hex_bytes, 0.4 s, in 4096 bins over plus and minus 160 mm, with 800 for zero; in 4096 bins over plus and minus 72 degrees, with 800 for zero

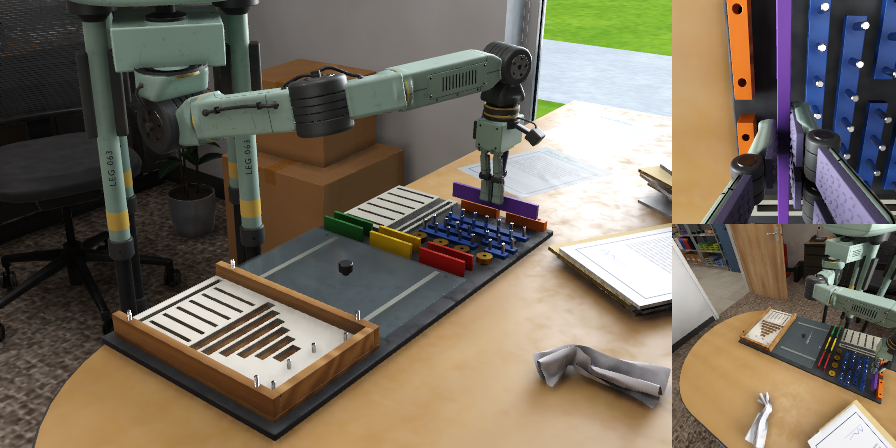R 291 589 1423, -1 100 0, -64 -1 -77, 7. Base. Camera 668, -1 42 91, 100 1 0

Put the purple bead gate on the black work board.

80C7DB9937FD7FF7FAFFF800800800
